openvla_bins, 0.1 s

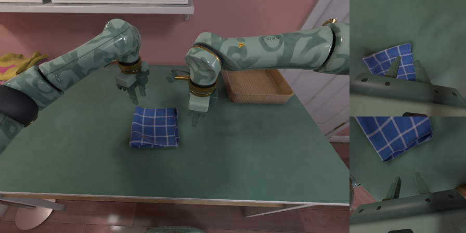R 69 3 469, 0 62 79, 21 -77 60, 38. L -133 -72 537, 0 62 79, 45 -70 55, 38. Base. Head 0 52. Camera 458, 0 -62 -78

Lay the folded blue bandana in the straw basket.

128 127 129 127 137 140 89 126 128 128 129 125 124 88 128 128 128 128 128
